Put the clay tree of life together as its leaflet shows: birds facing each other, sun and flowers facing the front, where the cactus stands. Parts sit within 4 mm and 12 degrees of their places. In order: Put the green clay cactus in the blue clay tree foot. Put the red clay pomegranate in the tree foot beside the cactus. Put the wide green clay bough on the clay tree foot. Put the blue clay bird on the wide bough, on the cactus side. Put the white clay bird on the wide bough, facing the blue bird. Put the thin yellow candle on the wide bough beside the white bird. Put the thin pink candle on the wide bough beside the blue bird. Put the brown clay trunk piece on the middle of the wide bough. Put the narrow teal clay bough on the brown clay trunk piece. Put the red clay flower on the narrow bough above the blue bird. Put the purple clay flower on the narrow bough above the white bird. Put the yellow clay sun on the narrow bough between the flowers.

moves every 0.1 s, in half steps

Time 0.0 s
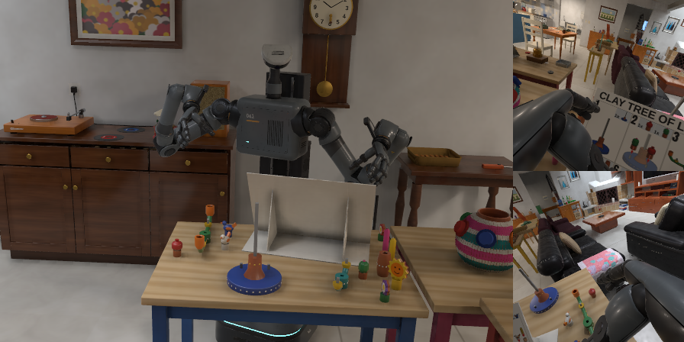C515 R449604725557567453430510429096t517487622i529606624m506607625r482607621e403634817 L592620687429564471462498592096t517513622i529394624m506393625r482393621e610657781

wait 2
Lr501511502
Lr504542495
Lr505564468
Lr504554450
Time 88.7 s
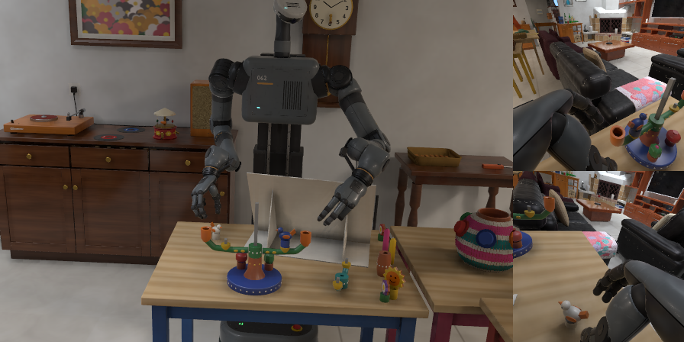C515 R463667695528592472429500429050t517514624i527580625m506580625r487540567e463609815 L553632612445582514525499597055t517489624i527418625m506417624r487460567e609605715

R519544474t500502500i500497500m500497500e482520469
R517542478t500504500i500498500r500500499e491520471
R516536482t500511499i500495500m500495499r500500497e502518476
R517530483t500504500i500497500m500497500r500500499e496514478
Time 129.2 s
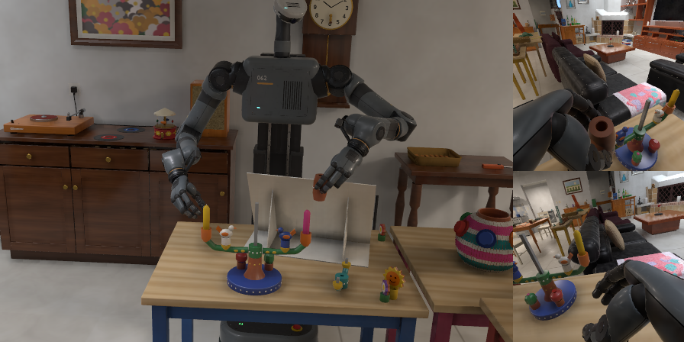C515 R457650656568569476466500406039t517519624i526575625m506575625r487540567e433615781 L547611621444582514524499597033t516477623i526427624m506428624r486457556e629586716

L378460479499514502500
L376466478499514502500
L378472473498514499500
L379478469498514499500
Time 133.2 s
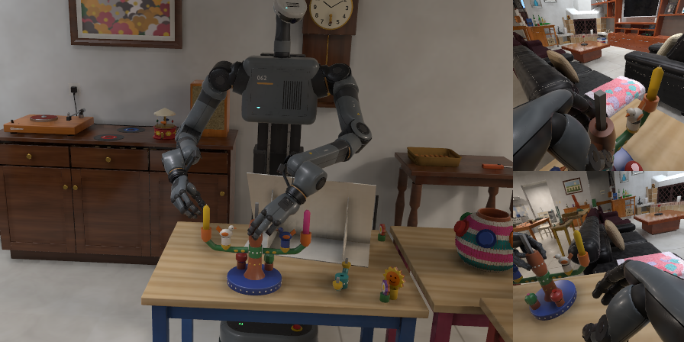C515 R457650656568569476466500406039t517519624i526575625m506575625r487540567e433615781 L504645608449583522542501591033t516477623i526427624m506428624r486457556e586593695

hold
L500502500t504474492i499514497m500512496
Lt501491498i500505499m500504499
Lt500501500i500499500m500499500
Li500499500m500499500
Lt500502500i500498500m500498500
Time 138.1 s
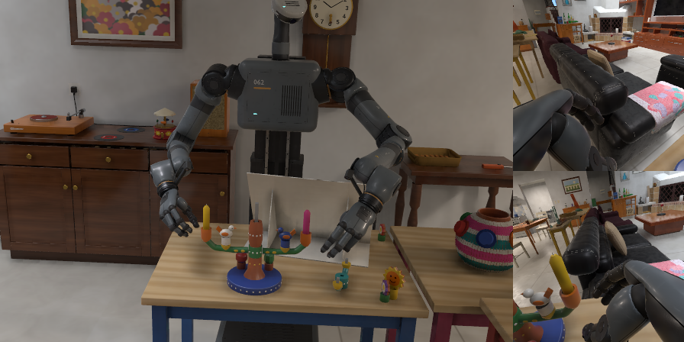C515 R454650621568569476466500406039t517519624i526575625m506575625r487540567e430615746 L551637569446583514526500597051t517487623i527419625m506419625r487460567e613590671

hold
R500502497
hold
hold
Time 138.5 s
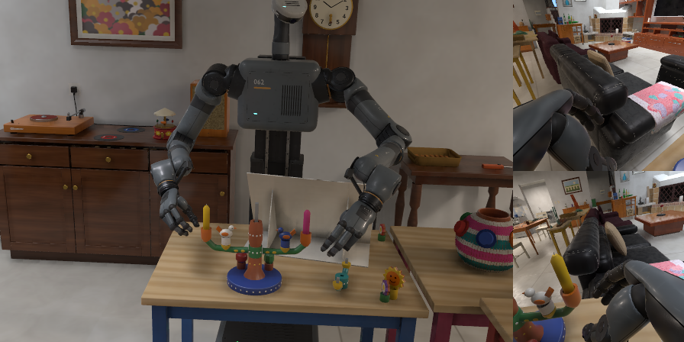C515 R454650621568569476466500406039t517519624i526575625m506575625r487540567e430615746 L551637569446583514526500597051t517487623i527419625m506419625r487460567e613590671

hold
hold
hold
R500492506500494500500 L505510507500514497500t500501500i500499500
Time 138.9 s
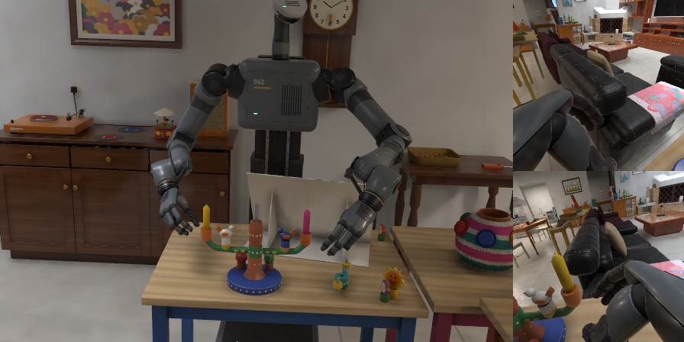C515 R454650622568569476466500406039t517519624i526575625m506575625r487540567e430615746 L551636570446583514526500597051t517487623i527419625m506419625r487460567e613590671

R501482514500486500500 L510516516498530493500m500499500
R501468527500474500500 L510520525495542490500
R501458538500464500500 L512520529495550490500t500502500i500499500m500498500
R502450544500460500500 L514522533494554489500i500499500
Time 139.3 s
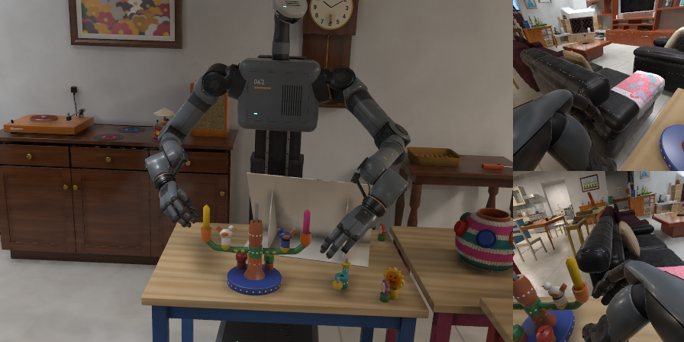C515 R455644627571569487483500401039t517519624i526575625m506575625r487540567e420608747 L553641575457586526552501585053t517488623i527418625m506418625r487460567e610588668

R502452541502462501500 L517522533494554489500i500498500
R502460531500470500500 L517524536492554491500m500499500
R503472521501478498500 L518522534491554492500t500502500i500498500m500499500
R502486513501488498500 L517524536491554492500
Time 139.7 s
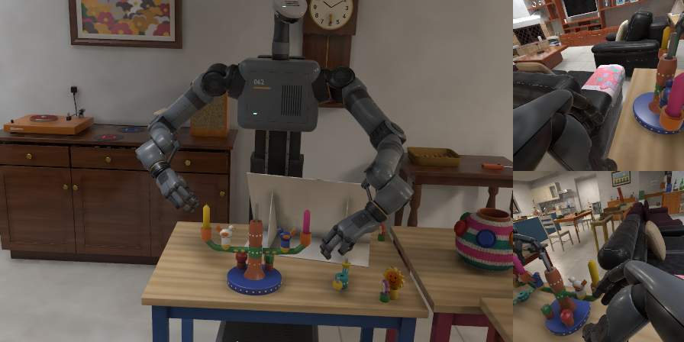C515 R455636635572569503505500400039t517519624i526575625m506575625r487540567e412601747 L557646582475591533581501558056t517489623i527417625m506417625r487460567e606587664

L515522534491552492500m500498500
R500500500 L514524536490554494500i500499500
L514524536488554495500t500501500i500499500m500498500
L517528536487554497500t500501500
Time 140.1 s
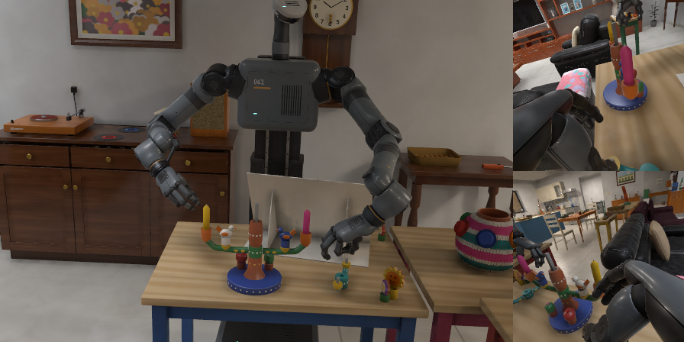C515 R455635635572569505507500400039t517519624i526575625m506575625r487540567e412600746 L561652590492595532597500522059t517491623i527416625m506415625r487460567e602586662

L515528534489552498500t500502500i500498500m500499500
L512532532489552501500m500499500
L511532528489552501500m500499500
L509530523489546501500
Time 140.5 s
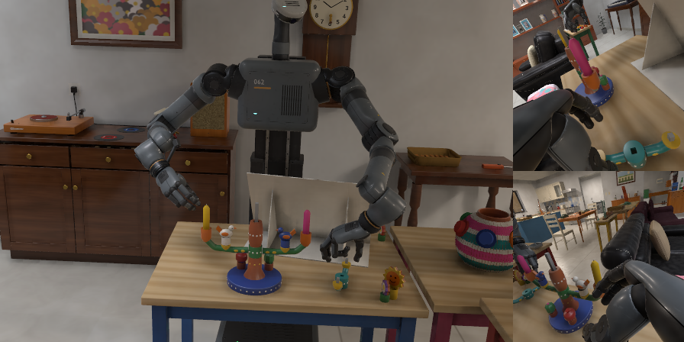C515 R455635635572569505507500400039t517519624i526575625m506575625r487540567e412601746 L564659597503597523599501483062t517492623i527414625m506414624r487460567e598587661

L506526518492536501500
L504516511496520502500
hold
hold
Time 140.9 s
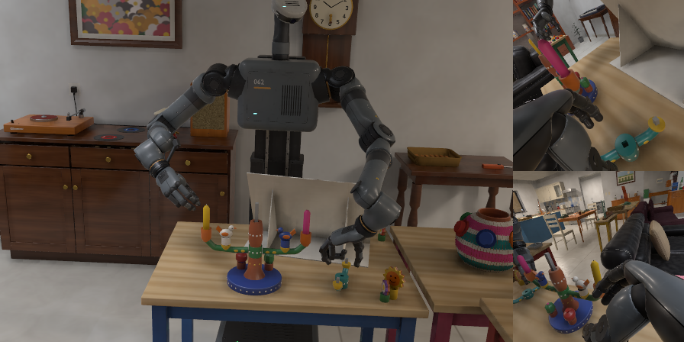C515 R455635635572569505507500400039t517519624i526575625m506575625r487540567e412601746 L565662599506598518594501467062t517493623i527414625m506414624r487460567e596588661

L498500499501500498500
hold
L500500500
L502502501
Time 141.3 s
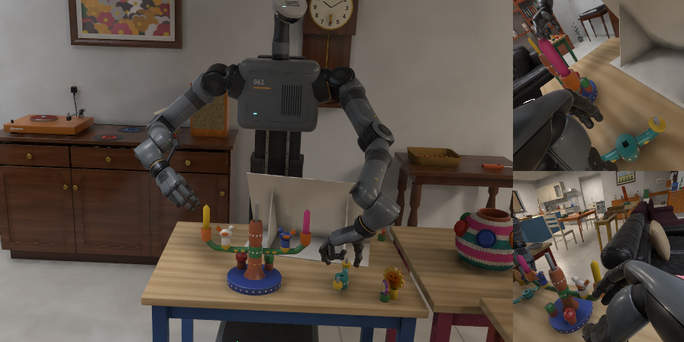C515 R455635635572569505507500400039t517519624i526575625m506575625r487540567e412601746 L565662599506598518594500467062t517493623i527414625m506414624r487460567e596587660

L503514505
L502530510
L503544515500502500500
L500550518t500498500i500503500m500503500
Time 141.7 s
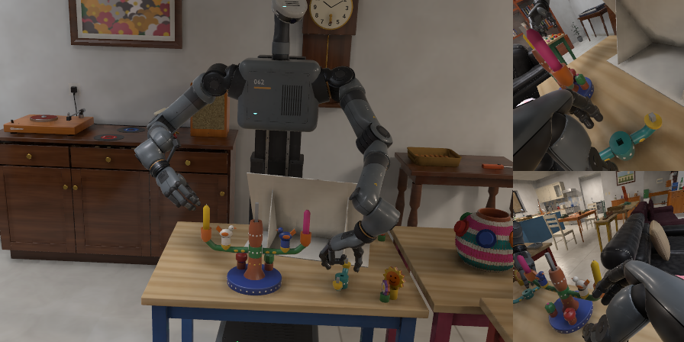C515 R455635635572569505507500400039t517519624i526575625m506575625r487540567e412601746 L565668601506598518594500466062t517493623i527414625m506414624r487460567e594589661

L503548518t500495500i500502500m500502500
L504540517t500497500i500502500
L505534515t500495500i500502500m500502500
L507530514t501488499i499507500m500506499r500499498
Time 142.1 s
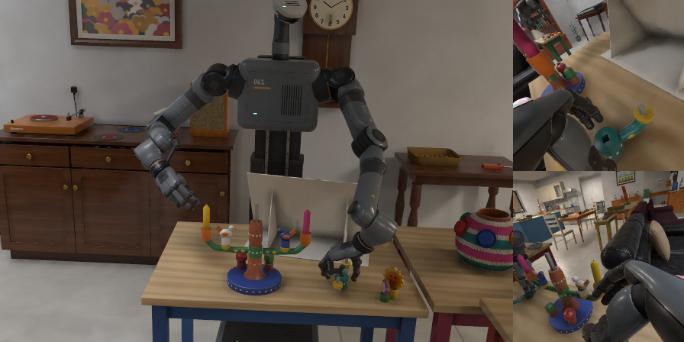C515 R455635635572569505507500400039t517519624i526575625m506575625r487540567e412601746 L566677604507598518594500466057t517489623i527416625m506416625r487460567e591592662

L503518508t500498500i500501500m500501500r500499500
L500506503t500502500i500501500m500501500
Lr500500501
hold
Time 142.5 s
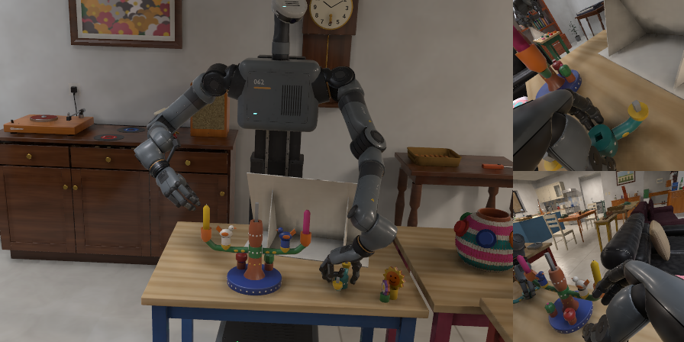C515 R455635635572569505507500400039t517519624i526575625m506575625r487540567e412601746 L567680605507598518594500466052t517487623i527419625m506418624r487459566e590593662

Lt500497500i500503500m500503500
Lt500491500i499508500m500508500
Lt500488500i499512500m500512500
Lt500489500i499512500m500512500
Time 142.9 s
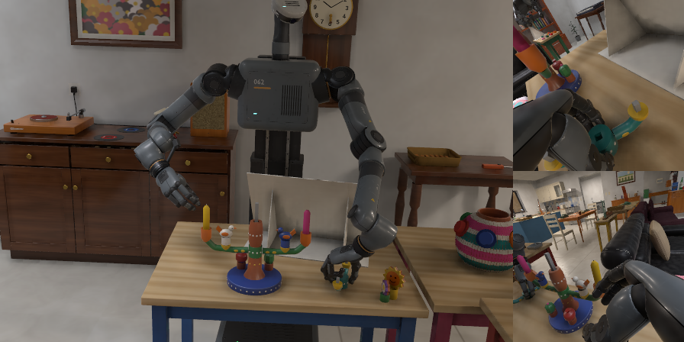C515 R455635635572569505507500400039t517519624i526575625m506575625r487540567e412601746 L567680605507598518594500466036t517480623i526427625m506427624r487459566e590593662

Lt500498500i500501500m500501500
Lt501486497i500505498m500504498r500500498
Lt503473492i499511497m500509496r500500497
Lt503468489i499516496m500514495
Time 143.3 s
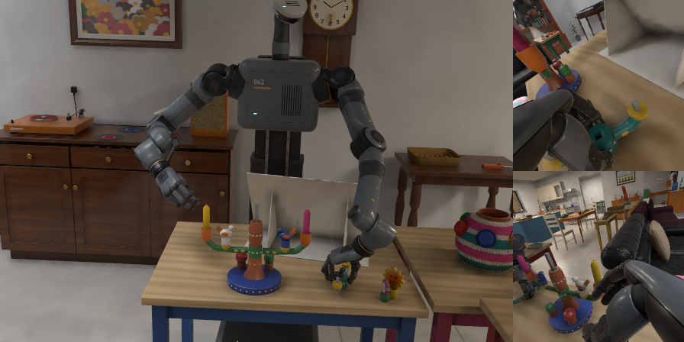C515 R455635635572569505507500400039t517519624i526575625m506575625r487540567e412601746 L567680605507598518594500466032t517476623i526427624m506428624r487459564e590593662

Lr500500497
Lt504468489i498520495m500517494r500500497
hold
Lr500500497
hold
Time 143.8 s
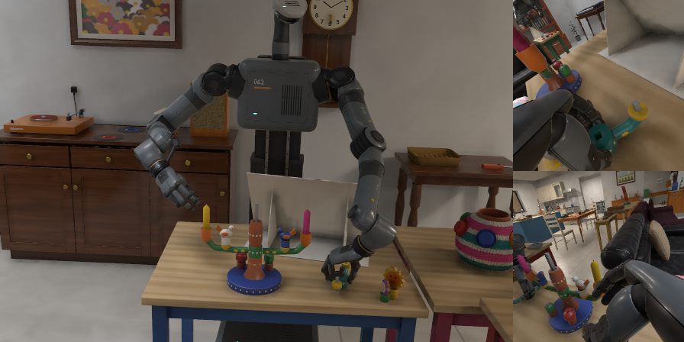C515 R455635635572569505507500400039t517519624i526575625m506575625r487540567e412601746 L567680605507598518594500466031t516476623i526428625m506429624r487459561e590593662

L500498500
L500484500r500499497e528494508
L500464500500498500500
L503442505499486502500
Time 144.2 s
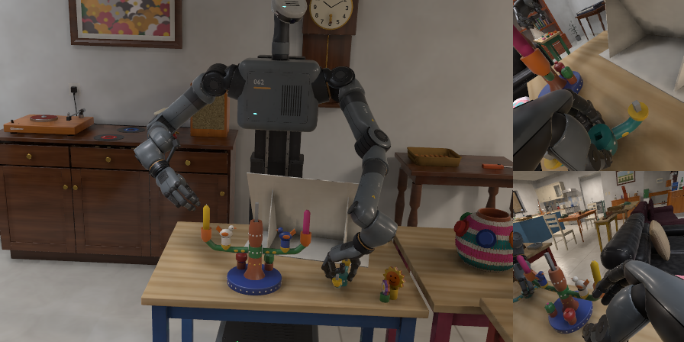C515 R455635635572569505507500400039t517519624i526575625m506575625r487540567e412601746 L566676605507598518594500466031t516476623i526428625m506429624r487458558e596592663

L505424512499472502500
L506410524500460500500
L502398531500452500500
L495392536500446500500
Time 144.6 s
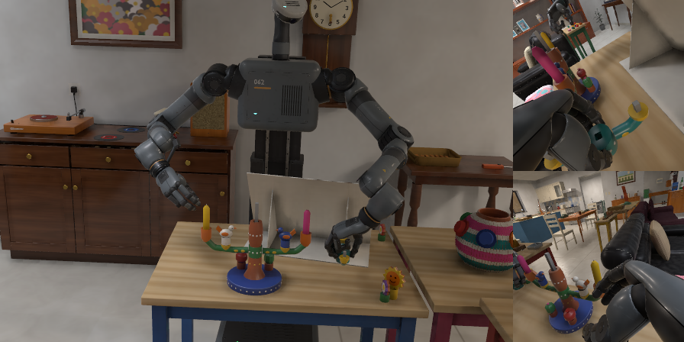C515 R455635635572569505507500400039t517519624i526575625m506575625r487540567e412601746 L567658609502598519600499493031t516476623i526428625m506429624r487458557e618591677

L484390537500442503500
L468392533500442503500e568460562
L455396527502444501500
L440402520502444501500t506467488m500515495r500499499
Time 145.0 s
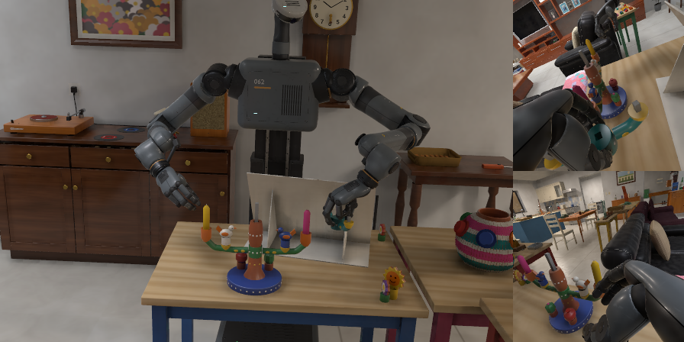C515 R455635635572569505507500400039t517519624i526575625m506575625r487540567e412600746 L562635616494598517594499535031t516476623i526428625m506429624r487458557e633583690

L427410514502442501500
L415422506499442502500
L405430500499444502500
L399442492500444503500
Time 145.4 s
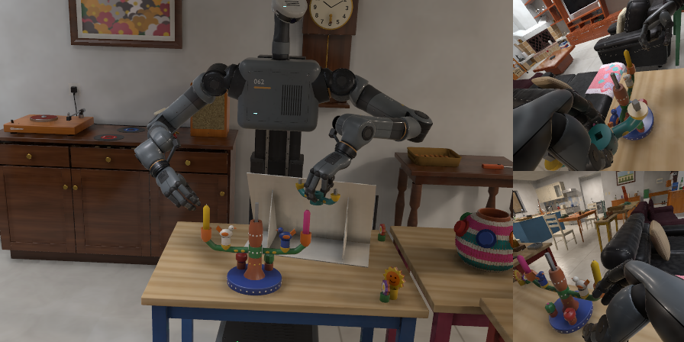C515 R455635635572569505507500400039t517519624i526575625m506575625r487540567e412600746 L544618618487598513572500570031t517476623i526428625m506430624r486457556e634582689

L392454484499442502500
L389468478500442500500
L390478474500442500500
L393492474499444502500
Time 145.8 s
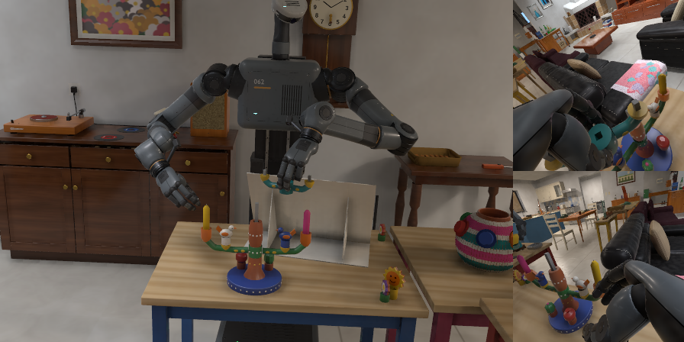C515 R455635635572569505507500400039t517519624i526575625m506575625r487540567e412600746 L521610614482598508536499593031t517476623i526428625m506430624r486457556e616590674

L399506473497448500500
L422518477498458499500
L452526485500470500500
L480522493500484500500
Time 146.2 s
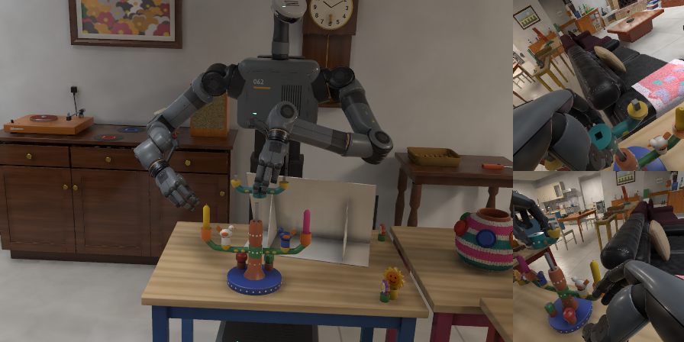C515 R455635635572569505506500400039t517519624i526575625m506575625r487540567e412600746 L504613609481598501506500600031t517476623i526428625m506430624r486457556e596595666

L496510499
L500502500500498500500
hold
L500500500
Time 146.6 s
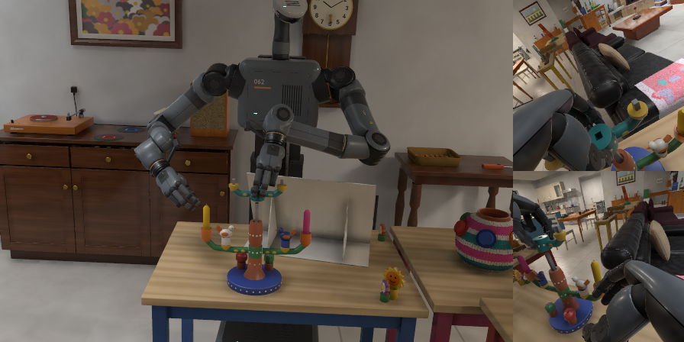C515 R455635635572569505507500400039t517519624i526575625m506575625r487540567e412600746 L503614608481598501502500600031t517476623i526428625m506430624r486457556e594595665

L502502501500502500500
L500506503500504503500
L500510503
L500510503502504501500
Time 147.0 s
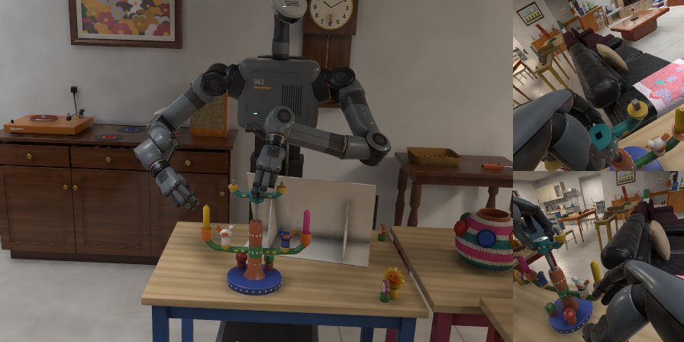C515 R455635635572569505507500400039t517519624i526575625m506575625r487540567e412600746 L503616609480598501504500600031t517476623i526428625m506430624r486457556e595596666

L500510503
L502510501
L502512501
L500510500
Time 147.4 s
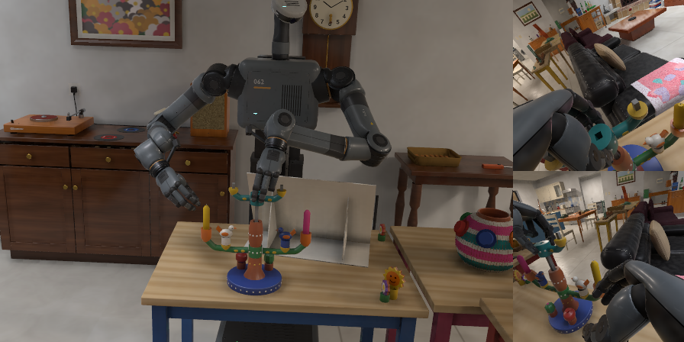C515 R455635635572569505507500400039t517519624i526575625m506575625r487540567e412600746 L503618609480598502506499600031t517476623i526428625m506430624r486457556e596597667

L500510500
L500510500
L500508500
hold
